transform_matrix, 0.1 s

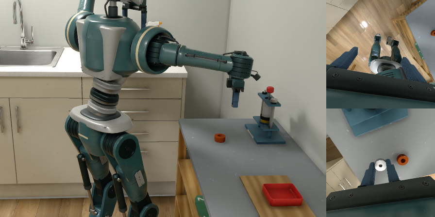R 464 -322 966, 0 0 -100, -73 -69 0, 27. L 259 126 1270, 0 0 -100, 0 -100 0, 110. Base. Camera -1093 -1340 1626, 68 64 -36, 69 -72 4
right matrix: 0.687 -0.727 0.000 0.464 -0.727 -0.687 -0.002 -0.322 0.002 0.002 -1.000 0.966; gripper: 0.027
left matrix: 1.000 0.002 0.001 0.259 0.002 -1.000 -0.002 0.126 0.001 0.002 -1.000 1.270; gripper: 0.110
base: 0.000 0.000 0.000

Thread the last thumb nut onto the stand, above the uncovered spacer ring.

right matrix: 0.832 -0.554 -0.001 0.505 -0.554 -0.832 -0.008 -0.341 0.003 0.007 -1.000 1.000; gripper: 0.000
